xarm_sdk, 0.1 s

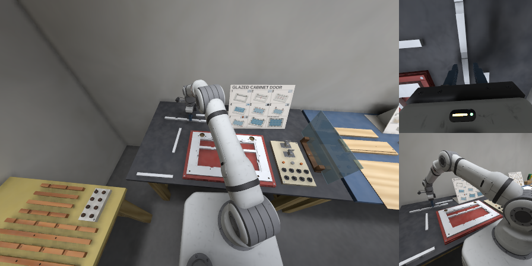R 721 235 38, -1 0 -100, 100 -10 -1, 36. Base. Camera 0 152 738, 63 2 -78, 3 -100 0
arm.set_servo_cartesian([720.9, 235.3, 37.6, -179.5, 0.1, 84.5])
arm.set_gripper_position(281)
base.move(0.0, 0.0, 0.0)

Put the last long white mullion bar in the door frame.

arm.set_servo_cartesian([721.0, 236.4, 30.2, -179.5, 0.1, 84.5])
arm.set_gripper_position(242)
base.move(-0.1, 0.0, 0.0)
